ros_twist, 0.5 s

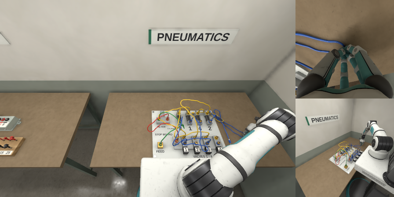R 403 -578 20, 1 0 -100, -99 -16 -1, 0, tips 0 -6 149, 11 -4 148, 4 5 149, -7 5 150, -10 -6 152. Base. Camera 19 186 933, 64 0 -77, 0 -100 0

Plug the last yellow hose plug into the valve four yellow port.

twist: {linear: {x: -0.076, y: -0.074, z: 0.000}, angular: {x: 0.00, y: 0.00, z: 0.00}}
gripper: {position: 0.008}
thumb: {thumb_x: 0.000, thumb_y: 0.000, thumb_z: 0.000}
index: {index_x: 0.000, index_y: 0.000, index_z: 0.000}
middle: {middle_x: 0.000, middle_y: 0.000, middle_z: 0.000}
ring: {ring_x: 0.000, ring_y: 0.000, ring_z: 0.000}
little: {little_x: 0.000, little_y: 0.000, little_z: 0.000}
cmd_vel: {linear: {x: 0.000, y: 0.000}, angular: {z: 0.000}}
